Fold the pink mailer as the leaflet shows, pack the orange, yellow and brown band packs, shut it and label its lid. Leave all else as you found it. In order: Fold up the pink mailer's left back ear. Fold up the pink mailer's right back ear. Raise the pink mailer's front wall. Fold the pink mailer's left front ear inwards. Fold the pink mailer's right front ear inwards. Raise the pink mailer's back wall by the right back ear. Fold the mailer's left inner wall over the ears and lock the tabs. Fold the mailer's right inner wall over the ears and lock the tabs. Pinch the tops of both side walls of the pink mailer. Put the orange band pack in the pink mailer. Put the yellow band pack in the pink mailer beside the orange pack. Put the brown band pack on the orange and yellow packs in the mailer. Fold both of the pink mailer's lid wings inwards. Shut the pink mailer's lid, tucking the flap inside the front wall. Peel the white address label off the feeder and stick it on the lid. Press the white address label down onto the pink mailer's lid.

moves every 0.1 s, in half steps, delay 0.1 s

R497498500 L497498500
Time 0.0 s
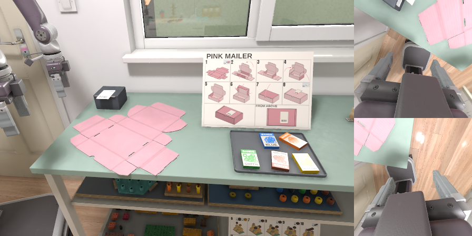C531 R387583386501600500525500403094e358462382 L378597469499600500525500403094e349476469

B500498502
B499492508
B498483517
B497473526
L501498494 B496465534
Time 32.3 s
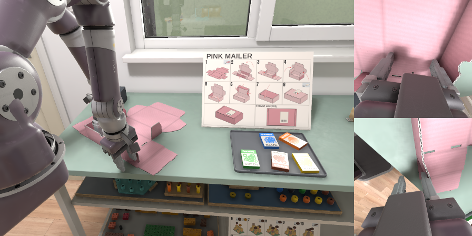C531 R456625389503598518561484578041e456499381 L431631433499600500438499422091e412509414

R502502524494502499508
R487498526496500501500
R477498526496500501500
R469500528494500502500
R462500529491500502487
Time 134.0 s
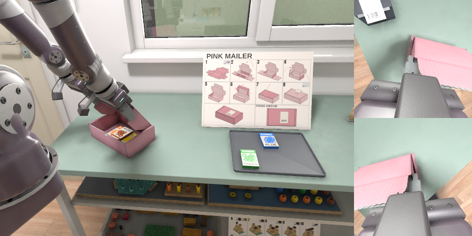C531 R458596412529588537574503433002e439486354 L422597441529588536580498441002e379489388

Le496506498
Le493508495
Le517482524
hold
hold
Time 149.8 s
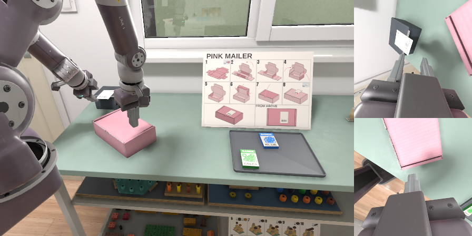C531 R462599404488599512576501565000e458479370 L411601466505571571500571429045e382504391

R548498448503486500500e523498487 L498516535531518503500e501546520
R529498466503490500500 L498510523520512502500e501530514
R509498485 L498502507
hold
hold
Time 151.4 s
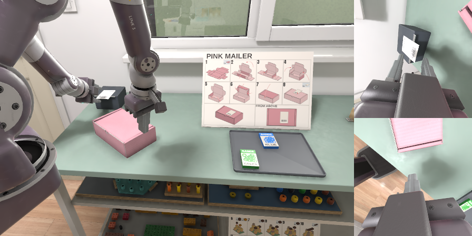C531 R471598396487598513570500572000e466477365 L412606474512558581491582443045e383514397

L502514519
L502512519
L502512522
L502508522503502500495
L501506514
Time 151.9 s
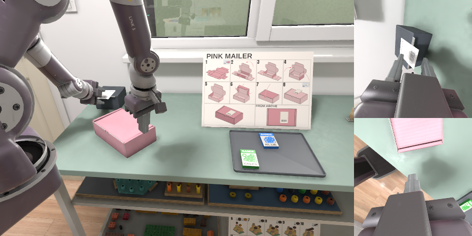C531 R470599396487598513570500572000e466477365 L412611480512558581491582443045e384520401

L501500507500500500484
L500496503
L499492498500500500486
L499490498
L501488504502500499488
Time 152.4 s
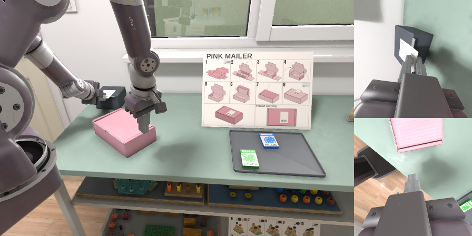C531 R470599396487598513570500572000e466477365 L413612482513557581491582443012e384521402

L501492502
hold
L499496498
hold
L497492497
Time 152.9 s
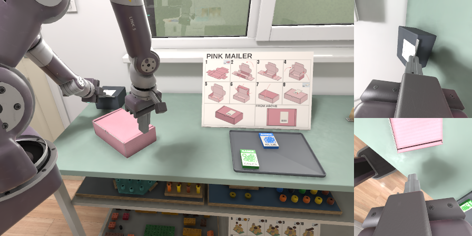C531 R471599396487598512570500572000e466477365 L413610483513557581491582444000e384520402

L499488496
L499480496
L498470494
L499466493
L498466491
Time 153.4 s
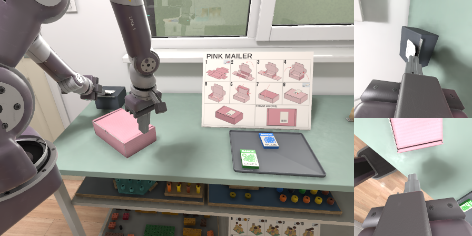C531 R470599396487598512570500572000e466477365 L413606482513557581491582444000e383516401

L496466485
L496466480e498464488
Re501498504 L497466474e501458492
L497466474
L496478483
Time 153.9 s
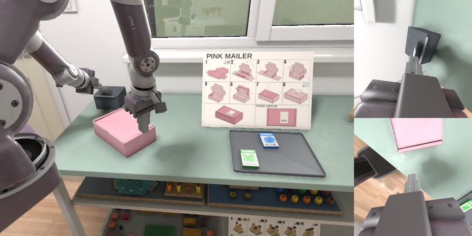C531 R470599396487598512570500572000e466477365 L412597478513557581491582444000e382507398

hold
hold
hold
R502500506e499500498 L515494475500508500500e506488495
R503502510 L533492449500518500500e509480482
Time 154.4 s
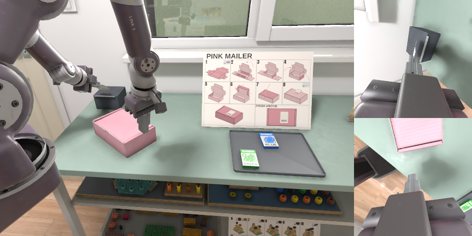C531 R470599396487598512570500572000e466477365 L412595476513557581491582444000e382504396

R505502512e501506504 L540492439500522500500e510476481
R504502515 L540494439500520500500e510480481
R503504513e501506504 L540496439500520500500e511484478
R504502515e501506502 L540496439500522500500e512484483
R506504513e501512507 L540498439500522500500e512488483
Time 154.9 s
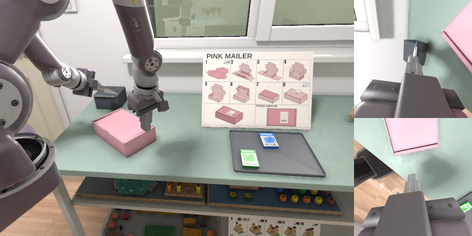C531 R472600400487598512570500572000e466479367 L421593461526557578481582446000e384499391

R504502515e500510510 L542498437500522500500
R504502515e500510510 L542500437499522498500
R504502515e501510507 L540502439499522498500
R504502515e501510507 L540502439500522500500e516496485
R503504513e502510509 L540506439500522500500e521496488
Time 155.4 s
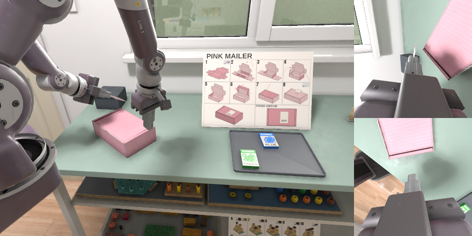C531 R473601404487598512570500572000e467482369 L432593445541557571471582451000e387497385

R504504515 L541510440500522500500
R504502515499500498500 L541512440500522500500
R504502515 L540512439500522500500
R503502510 L536512442499520498500
R501500507 L522508464499512498500
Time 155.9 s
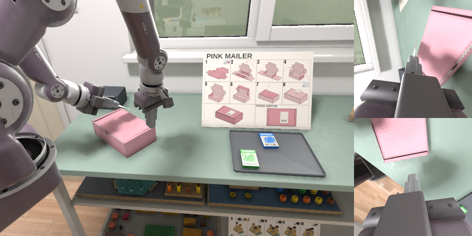C531 R474602408488599512570500572000e467484371 L443596429554557562462582457000e392497381

hold
L500500497500502500500
R499498498
hold
hold
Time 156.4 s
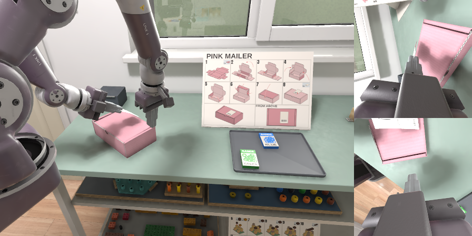C531 R475602410488599512570500572000e467485371 L446597425557557559460582459000e393498379

hold
R497498497
hold
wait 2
L499504496
L501510494
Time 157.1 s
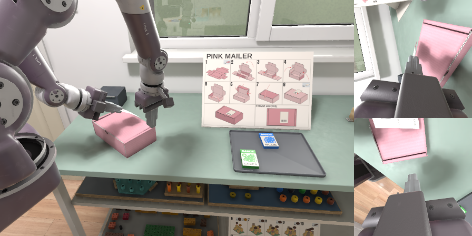C531 R475602409488599512570500572000e467485371 L446597425557557559460582459000e393498379

L499514493
L499514493
L496516493
L494516492
R497498503 L492518491
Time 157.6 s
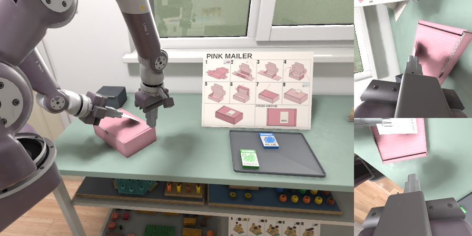C531 R475602409488599512570500572000e467485371 L446602423557557559460582459000e394502379

R492500506 L491518489
R477504519 L488520489
R463508533e486508509 L488520489e512516505
R450514546e466524528 L491520492e516516507
R442518555e460530533 L495522494e514518507
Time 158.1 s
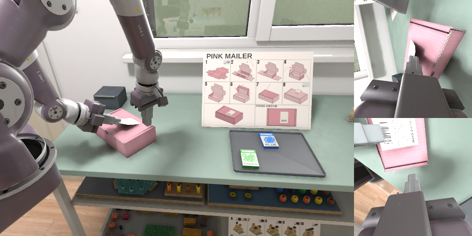C531 R469604415488599512570500572000e464487374 L443607421557557559460582459000e396506379

R439518558e460532533 L496522495e509520505
R441518554e460534530 L496520495
R447514546e467528522 L497510497
R457514535e471526518 L497504497
R468514524e480522514
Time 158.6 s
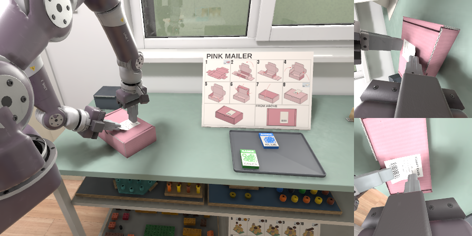C531 R454609429488599511570500572000e454495381 L443612420557557559460582459000e399510380

R479514515e486520511 L499500498
R489514509e496518508
R497516503e498516507
R500514500e504514505
R500510497e503510503
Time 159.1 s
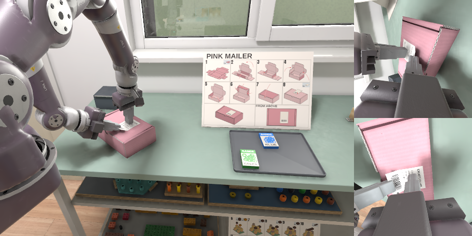C531 R450613432488599512570500572000e451500384 L443612420557557559460582459000e399511380

R500508497e503510503
R497510497e503510503 L499498498500500500510
Re500508503 L500498500500500500508
L500496500500500500509
L501494502
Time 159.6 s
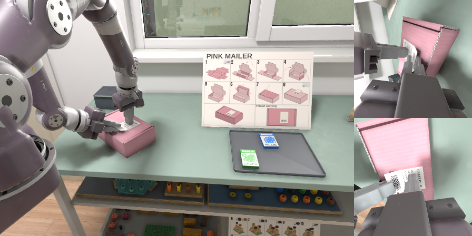C531 R450614432488599512570500572000e451501385 L443612420557557559460582459006e399511380

hold
hold
L497496497
L492494491
L487490487
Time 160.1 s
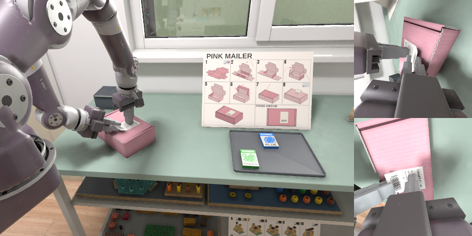C531 R450614432488599512570500572000e451501385 L443611420557557559460582459011e399510380

L486488486
L487486487
L491484492498496501500
R499508496500500500510 L493484498498492501500
R499506496500500500506 L486486509497488503500
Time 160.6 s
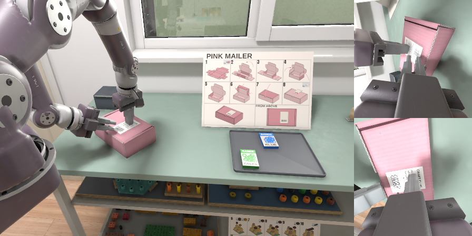C531 R450614432488599512570500572000e451501385 L439608417556558560460582458011e397507378

R497504497 L480484519497486503500
R496494495498500501503 L470482530495484504500
R495484494498500501515 L462482536495482504500
R495480494499500498500 L454480545497482503500
R494486492497500497516 L449480552497482503500
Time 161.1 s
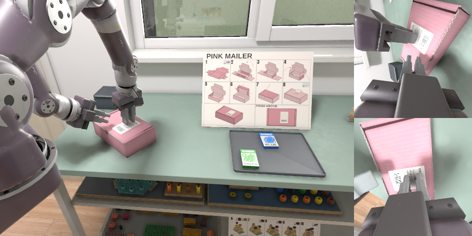C531 R450612431488599512570500571017e450499384 L432604424545562564465579450011e395501379

R492494491493500495500 L443478560497482503500
R492500491491500492516 L444480558497484503500
R492502491491500489500 L464486538
R492502491492500491500
R495500494495500494500 L499498498501498502500
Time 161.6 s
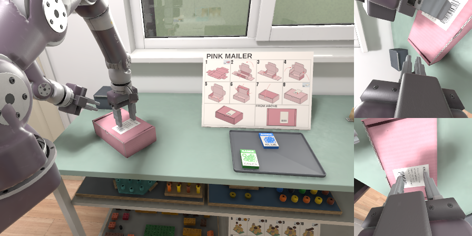C531 R448611429495600505570500571049e447498384 L421600437537564567470577444011e387495386

R499500496
hold
hold
R502504496 L498494504497496500507
R505510496 L496488511497492500514
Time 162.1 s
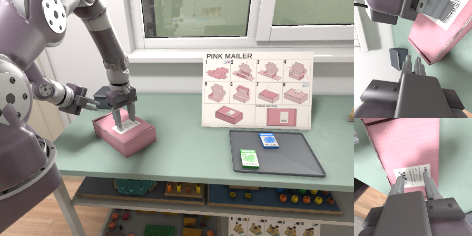C531 R447612429496600504570500571049e446499385 L421600437536564568470577443013e387495386

R503512497 L496484514498492501500
R500510497 L496482514498492501506
R500508497 L496484514497490503500
R500508497 L496484514497490500507
L496484514497492500500
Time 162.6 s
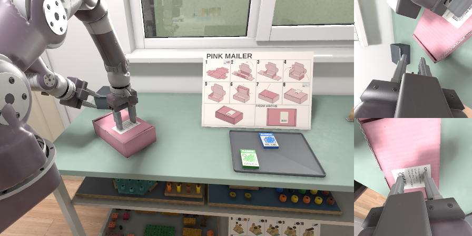C531 R448614429497600504570499571049e446500385 L420596441530566569474575439038e387492387

L496484517498492501506
R500502497 L496486517497490503500
R501496494 L497484515497490503507
R502484493 L496484514498490501500
R504470492500500503503 L495484512497492500507
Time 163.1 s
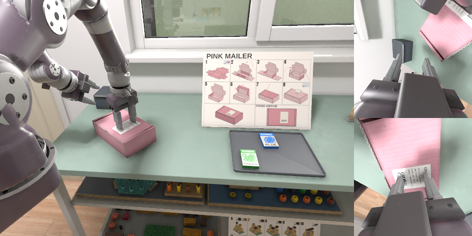C531 R448614428497600504570500571049e446500385 L419592446523568569478573435051e386488387

R507464489 L495482512497492500500
R511466486500500500503 L495484512498490501506
R519468476 L496484514498490501500
R529466466500500500504 L497486513498492501500
R539464453 L496488508498494501500
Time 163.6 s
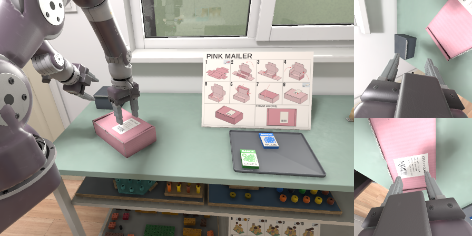C531 R452605424496600504570500571059e448492382 L418588450517570569484571432064e386485388

R548462442500500500503 L498492504
R555460434 L498496501500498500500
R560458428497500500504 L499496498500498500503
R564460424497500500500
R561462427 L499498498
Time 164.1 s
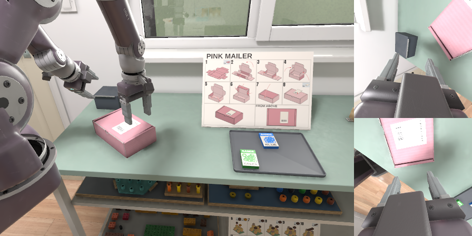C531 R466595408496600504570500572066e456480371 L417587451515571569485571431067e386484389

R539476453
hold
hold
hold
R499498498
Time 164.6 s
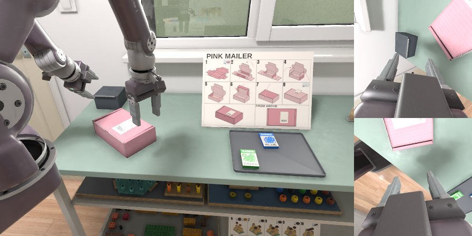C531 R473591401496600504570500571066e461474365 L417587451515571569485571431067e386484389

hold
hold
hold
hold
hold
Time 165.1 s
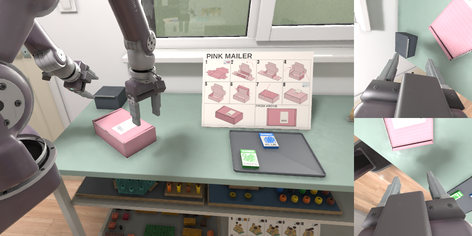C531 R473591401496600503570500571066e461474365 L417587451515571569485571431067e386484389

hold
hold
hold
hold
hold
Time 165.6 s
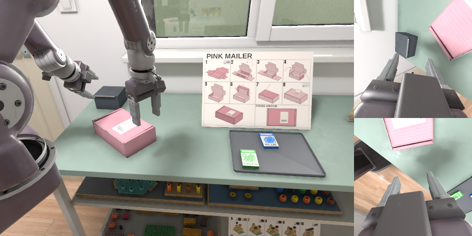C531 R473591401496600503570500571066e461474365 L417587451515571569485571431067e386484389

done
